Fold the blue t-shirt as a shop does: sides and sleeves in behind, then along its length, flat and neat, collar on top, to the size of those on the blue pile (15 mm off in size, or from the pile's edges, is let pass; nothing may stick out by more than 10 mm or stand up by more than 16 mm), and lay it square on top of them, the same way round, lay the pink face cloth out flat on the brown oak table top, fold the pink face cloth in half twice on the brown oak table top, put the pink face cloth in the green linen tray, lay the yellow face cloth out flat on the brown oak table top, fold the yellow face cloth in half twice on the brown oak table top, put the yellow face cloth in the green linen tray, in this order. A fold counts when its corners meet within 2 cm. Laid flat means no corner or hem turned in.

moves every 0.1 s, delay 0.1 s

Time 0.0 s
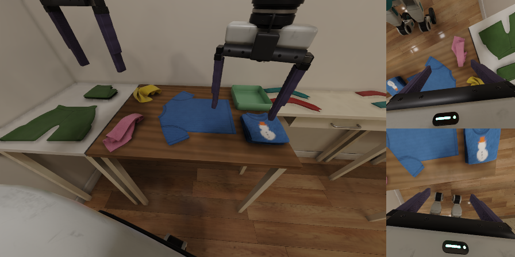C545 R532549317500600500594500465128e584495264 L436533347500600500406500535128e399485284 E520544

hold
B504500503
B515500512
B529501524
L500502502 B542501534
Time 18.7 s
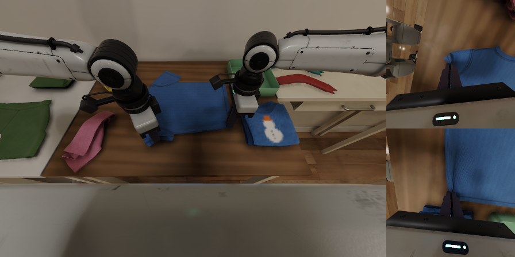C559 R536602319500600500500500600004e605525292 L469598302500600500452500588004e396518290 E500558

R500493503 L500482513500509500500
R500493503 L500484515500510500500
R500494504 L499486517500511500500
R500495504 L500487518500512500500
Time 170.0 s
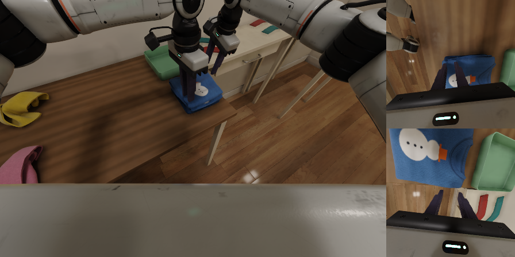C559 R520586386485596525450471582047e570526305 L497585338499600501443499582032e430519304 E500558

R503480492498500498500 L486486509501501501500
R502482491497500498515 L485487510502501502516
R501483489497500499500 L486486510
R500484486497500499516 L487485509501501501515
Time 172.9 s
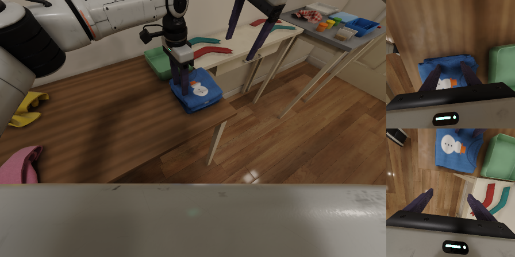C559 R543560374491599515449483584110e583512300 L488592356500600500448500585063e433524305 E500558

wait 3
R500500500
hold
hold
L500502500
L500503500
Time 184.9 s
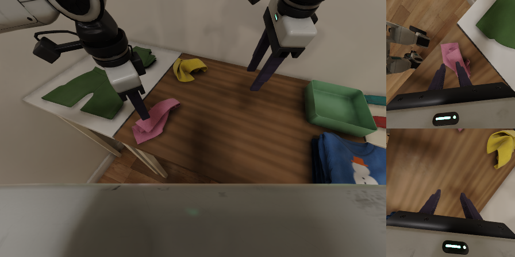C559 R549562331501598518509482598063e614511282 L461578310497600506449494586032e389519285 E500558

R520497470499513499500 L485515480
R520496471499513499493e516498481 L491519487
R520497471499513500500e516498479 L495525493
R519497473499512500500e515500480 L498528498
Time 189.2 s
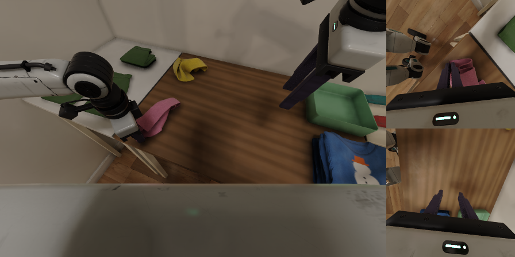C559 R562560312506598516538482591050e624510270 L454603303497600505449494586006e384529281 E500558

L499503501500500500490
hold
L499504500
hold
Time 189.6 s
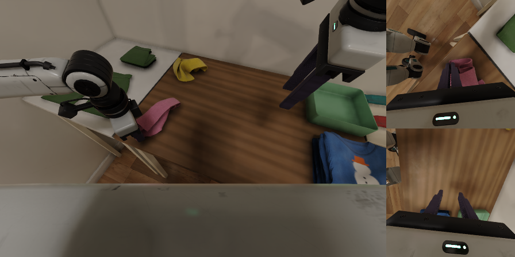C559 R562560312506598516538482591050e624510270 L454602304497600505449494586004e384529281 E500558

L499503500
hold
hold
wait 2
L500490501502502501500
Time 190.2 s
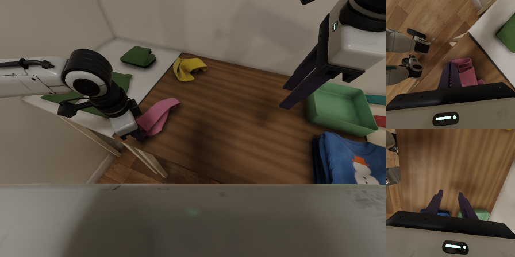C559 R562560312506598516538482591050e624510270 L454602304497600505449494586003e384529281 E500558

L501477504504504501500
L503471506505505502500
L504470507506505502500
L504470508506505502500e503481502
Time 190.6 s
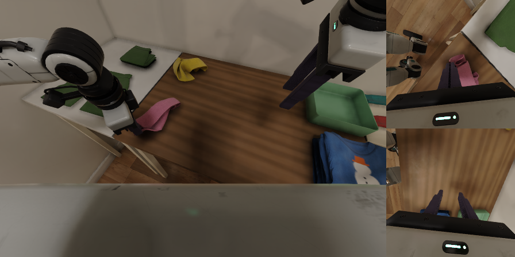C559 R562559312506598516538482591050e624510270 L455590306496599513455486588003e385524282 E500558

L503470509505505502500
L504471510505504502500
L505472511506504502500
L506471512506505501500
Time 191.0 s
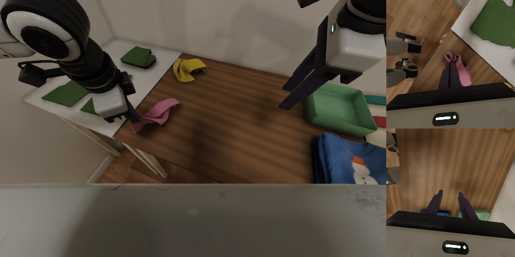C559 R562560312506598516538482591050e624511270 L457580310494598521461479590003e387519282 E500558

L506471513506505501500
L507472514506505502500
L507473514506505502500
L507472514506505502500
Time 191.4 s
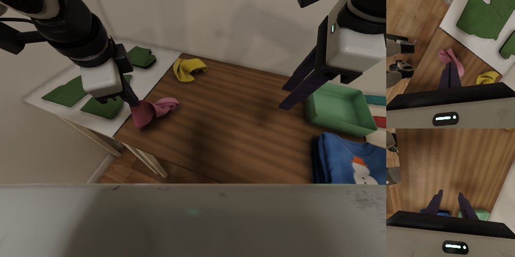C559 R562560312506598516538482591050e624511270 L460567316494595530469470590003e390513284 E500558

L507472514506505502500
L508472514506505501500
L507472513506505501500e507485499
L507472512506505502500
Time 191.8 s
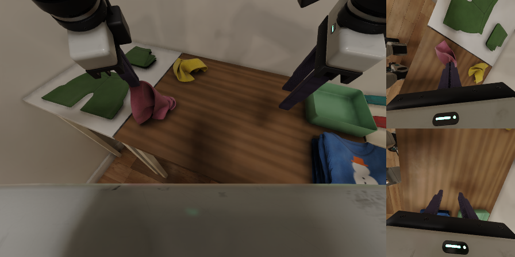C559 R562560312506598516538482591050e624511270 L463554322495592538476462589003e393508285 E500558

L508471512507504502500
L509471512507504502500
L509472511506505502500
L509471510506505501500
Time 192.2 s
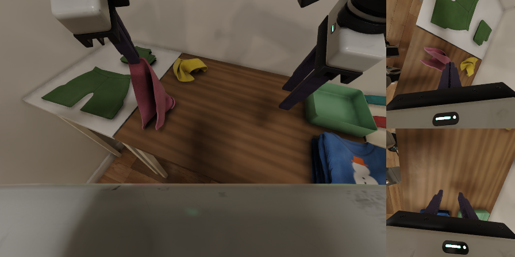C559 R562560312506598516538482591050e624511270 L467541327495588547484453587003e398501285 E500558

L509471510506505501500
L510471510506505502500
L511471510507505502500e510485498
L512471509507505501500e509482494
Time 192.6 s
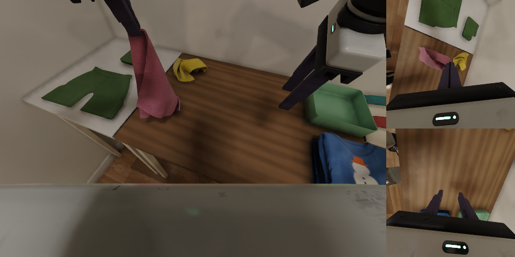C559 R562560312506598516538482591050e624511270 L471528332497584554491445583003e402496286 E500558

L511471508506505501500e508480491
L511471508506505502500e509482492
L511473508506505501500e509487495
L507483505504503501500
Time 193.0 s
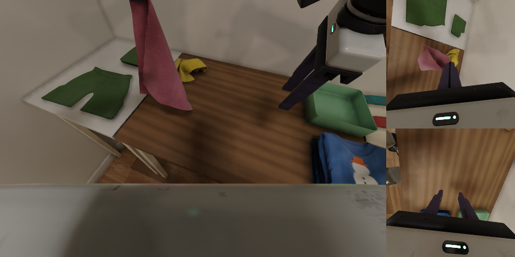C559 R562560312506598516538482591050e624511270 L477514336500578563500437578003e407487282 E500558

hold
hold
hold
hold
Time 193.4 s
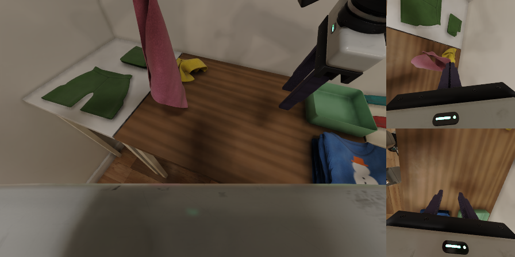C559 R562560312506598516538482591050e624511270 L477513336500577564500436577003e408486282 E500558

hold
hold
hold
hold
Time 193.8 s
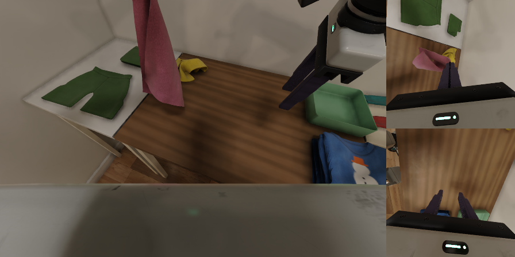C559 R562560312506598516538482591050e624511270 L477513336500577564500436577003e408486282 E500558

hold
hold
hold
hold
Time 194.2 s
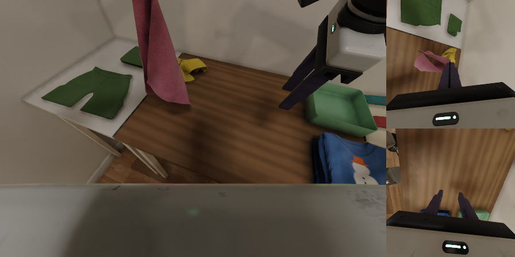C559 R562560312506598516538482591050e624511270 L477513336500577564500436577003e408486282 E500558

hold
hold
hold
hold
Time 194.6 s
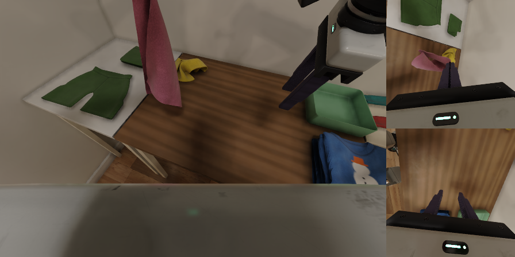C559 R562560312506598516538482591050e624511270 L477513336500577564500436577003e408486282 E500558

hold
hold
hold
hold
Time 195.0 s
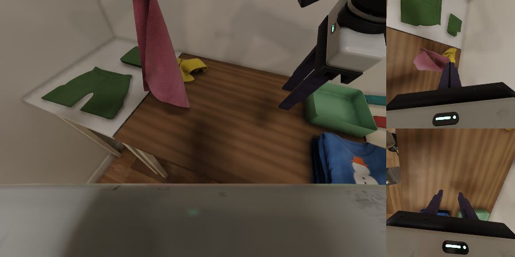C559 R562560312506598516538482591050e624511270 L477513336500577564500436577003e408486282 E500558

hold
hold
hold
hold
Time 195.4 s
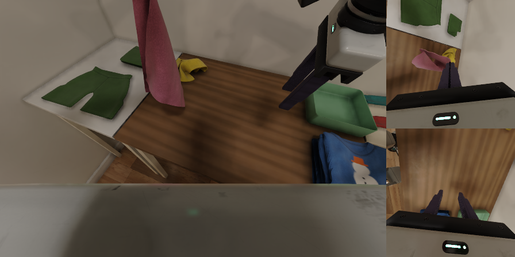C559 R562560312506598516538482591050e624511270 L477513336500577564500436577003e408486282 E500558

hold
hold
hold
hold
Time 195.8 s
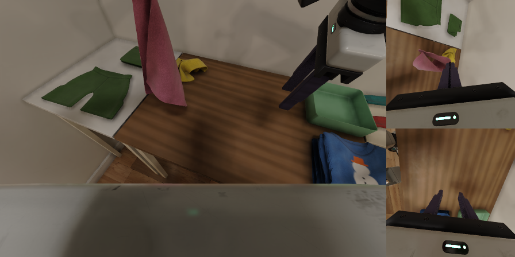C559 R562560312506598516538482591050e624511270 L477513336500577564500436577003e408486282 E500558

hold
hold
hold
hold
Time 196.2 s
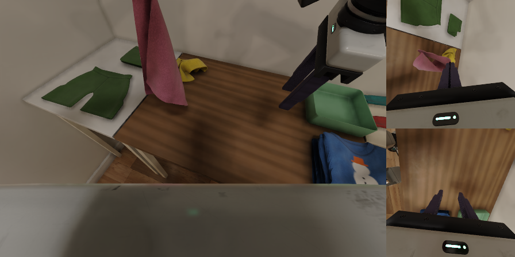C559 R562560312506598516538482591050e624511270 L477513336500577564500436577003e408486282 E500558

hold
hold
hold
hold
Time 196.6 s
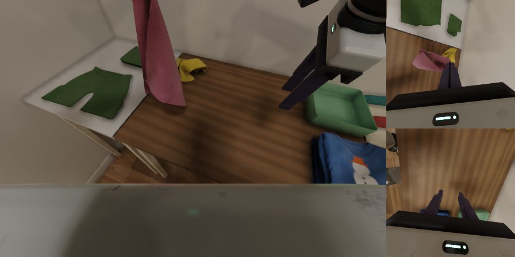C559 R562560312506598516538482591050e624511270 L477513336500577564500436577003e408486282 E500558

hold
hold
hold
hold
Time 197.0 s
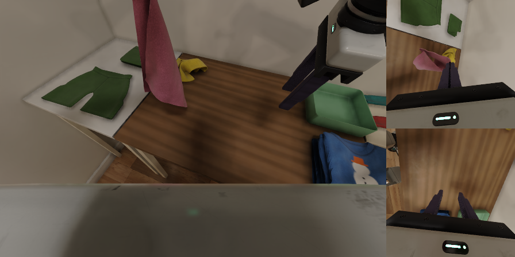C559 R562560312506598516538482591050e624511270 L477513336500577564500436577003e408486282 E500558

hold
hold
hold
hold
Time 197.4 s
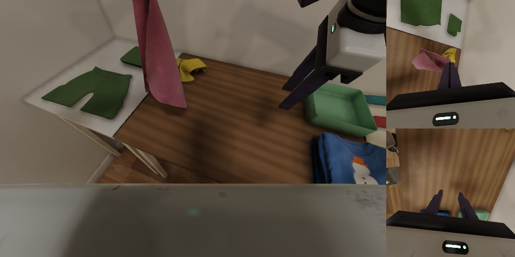C559 R562560312506598516538482591050e624511270 L477513336500577564500436577003e408486282 E500558

hold
hold
hold
hold
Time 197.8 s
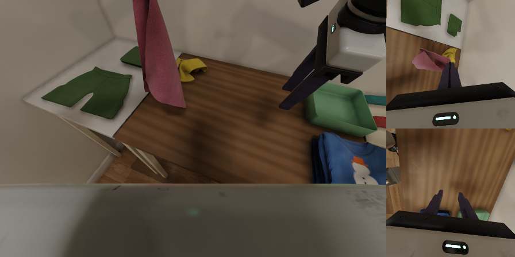C559 R562560312506598516538482591050e624511270 L477513336500577564500436577003e408486282 E500558

hold
hold
hold
hold
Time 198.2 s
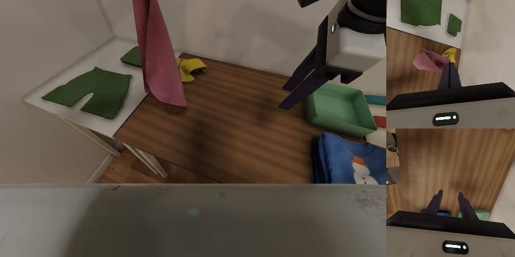C559 R562560312506598516538482591050e624511270 L477513336500577564500436577003e408486282 E500558

hold
hold
hold
hold
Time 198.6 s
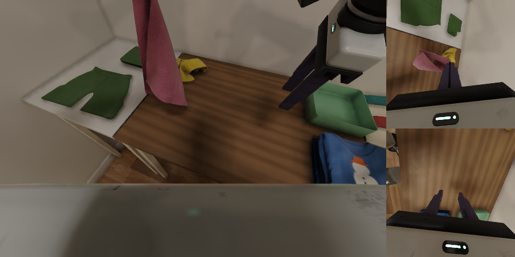C559 R562560312506598516538482591050e624511270 L477513336500577564500436577003e408486282 E500558

hold
hold
hold
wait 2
B499500492
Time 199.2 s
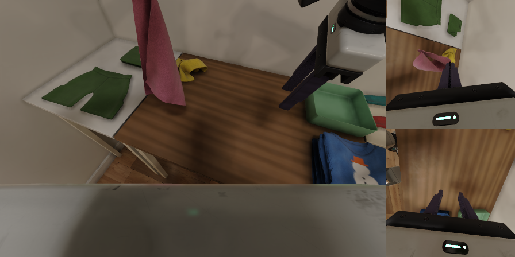C559 R562560312506598516538482591050e624511270 L477513336500577564500436577003e408486282 E500558

B499500478
R501500499 B500500461
L502500500 B501500448
B500500439
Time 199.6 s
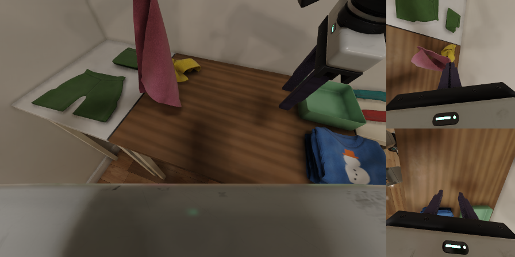C559 R562560312507598516538482591050e625511267 L477513336500577564500436577003e409486284 E500558

R501500500 L501500500 B500500435
B500500435
B500500440
B500500449
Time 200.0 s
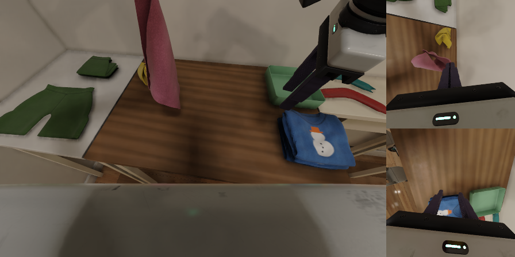C559 R562560312506598516538482591050e624511269 L477513336499577564500436577003e408486282 E500558

B500500462
R499500500 B500500477
L499500500
R498500500 L498500500
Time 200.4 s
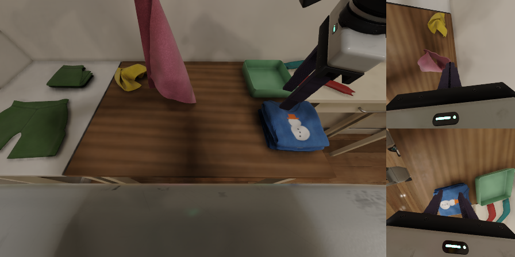C559 R562560312506598516538482591050e624511269 L477513336499577564500436577003e408486282 E500558

hold
hold
hold
hold
